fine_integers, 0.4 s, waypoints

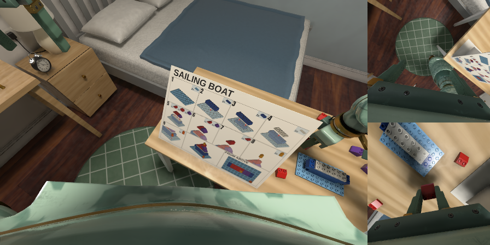R 342 -433 86, 0 0 -100, -49 87 0, 31. L 419 328 380, 0 -1 -100, 0 -100 1, 110. Base. Camera 152 3 565, 46 2 -89, 5 -100 0
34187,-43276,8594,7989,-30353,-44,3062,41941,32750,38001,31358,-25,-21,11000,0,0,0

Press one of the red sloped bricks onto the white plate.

26700,-50893,9618,15759,-27118,-36,0,41972,32793,37992,31423,-12,10,11000,1,13,1
